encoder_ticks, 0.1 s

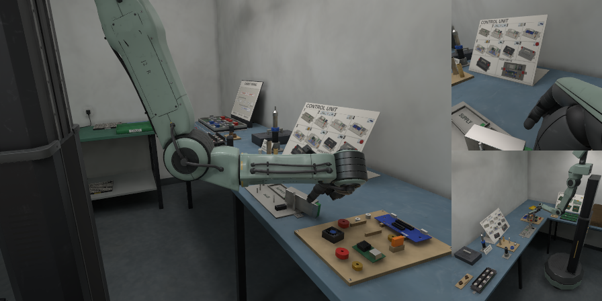R joints 19 11 79 55 -83 -36, 567 51 880, -20 60 -77, 90 42 9, 26, tips 19 25 149, 20 87 150, 8 52 90, -14 48 80. Torso joints 749. Base. Camera 121 -662 1255, 22 93 -27, 97 -25 -5
2269,2173,2947,2678,1100,1639,26,19,25,149,20,87,150,8,52,90,-14,48,80,749,0,0,2048

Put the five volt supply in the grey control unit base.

2264,2169,2948,2675,1107,1639,26,19,25,149,20,87,150,8,52,90,-14,48,80,749,0,0,2048
